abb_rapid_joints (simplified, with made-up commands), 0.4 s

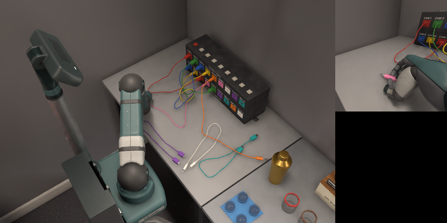R joints -58 59 102 -32 52, 363 562 -4, -20 58 -79, 94 33 0, 1, tips 18 34 105, 19 57 107, 7 44 70. Torso joints 697. Base. Camera -115 -640 1497, 29 55 -78, 84 -54 -6
MoveAbsJ [-58.4,58.9,102.1,-32.3,52.3], v10, fine, tool0;
g_MoveTo 1.1;
Set_thumb [18.2,34.4,105.4];
Set_index [18.6,57.2,106.8];
Set_middle [6.7,43.8,69.6];
Set_torso [696.8];
Set_base [0.0,0.0,0.0];

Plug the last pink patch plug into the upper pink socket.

MoveAbsJ [-58.5,59.6,102.3,-34.0,54.4], v20, fine, tool0;
g_MoveTo 0.0;
Set_thumb [18.0,36.0,104.7];
Set_index [19.1,54.6,106.5];
Set_middle [6.7,43.8,65.4];
